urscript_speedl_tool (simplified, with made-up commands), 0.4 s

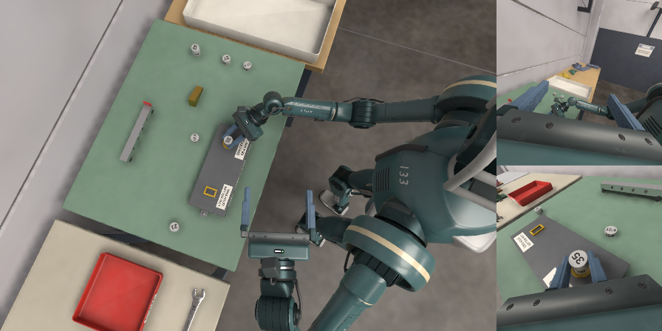R -73 971 321, -72 53 -45, -52 0 85, 31. L 58 565 74, 4 7 100, 100 2 -5, 110. Base. Camera 1027, 0 97 23, 100 0 0

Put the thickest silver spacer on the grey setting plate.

right: speedl(in_tool([-0.007, -0.001, 0.004, 0.00, 0.00, 0.00]), a=5)
right: rq_move(207)
left: speedl(in_tool([0.000, 0.000, 0.000, 0.00, 0.00, 0.00]), a=5)
left: rq_move(0)
set_base([0.000, 0.000, 0.000])
